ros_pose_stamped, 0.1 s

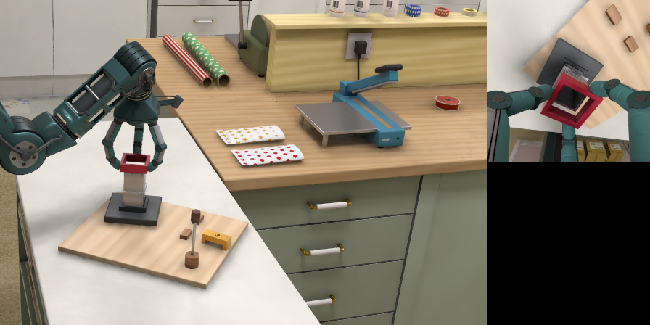R 496 228 139, 0 -3 -100, -8 -100 3, 56, tips 0 -31 150, 34 19 152, -33 19 152. Base. Camera 524 -1317 877, 12 90 -43, 99 -9 9
pose: {position: {x: 0.4960, y: 0.2282, z: 0.1386}, orientation: {x: 0.999, y: -0.041, z: 0.001, w: 0.014}}
gripper: {position: 0.0555}
thumb: {thumb_x: 0.0000, thumb_y: -0.0309, thumb_z: 0.1505}
index: {index_x: 0.0337, index_y: 0.0195, index_z: 0.1519}
middle: {middle_x: -0.0332, middle_y: 0.0192, middle_z: 0.1521}
base: {forward: 0.0000, left: 0.0000, turn_left: 0.000}

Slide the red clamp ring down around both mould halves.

pose: {position: {x: 0.4965, y: 0.2274, z: 0.1365}, orientation: {x: 0.999, y: -0.046, z: 0.001, w: 0.014}}
gripper: {position: 0.0409}
thumb: {thumb_x: 0.0000, thumb_y: -0.0154, thumb_z: 0.1445}
index: {index_x: 0.0028, index_y: 0.0035, index_z: 0.1381}
middle: {middle_x: -0.0022, middle_y: 0.0042, middle_z: 0.1381}
